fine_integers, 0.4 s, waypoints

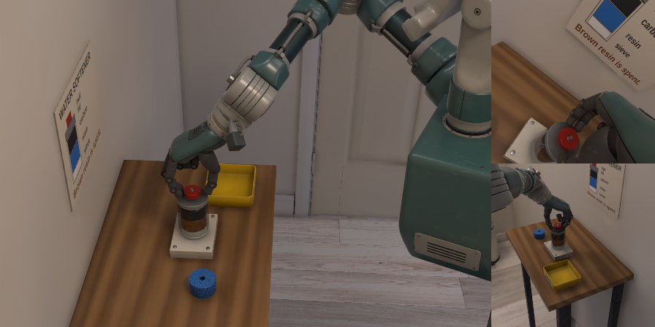R 517 99 124, 0 -1 -100, 91 43 0, 37, tips 15 20 124, 24 73 125, 6 73 126, -10 40 66, -21 40 59. Base. Camera -75 1007 985, 38 -71 -60, -88 -47 0
51679,9884,12409,16828,26498,-102,3744,1476,2039,12386,2384,7260,12491,600,7306,12570,-991,4002,6605,-2125,3956,5897,0,0,0

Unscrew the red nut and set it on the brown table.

51817,9927,12381,26584,16790,-170,3708,1484,1996,12392,2424,7211,12487,602,7257,12522,-996,4036,6575,-2184,3963,5862,-6,-10,1
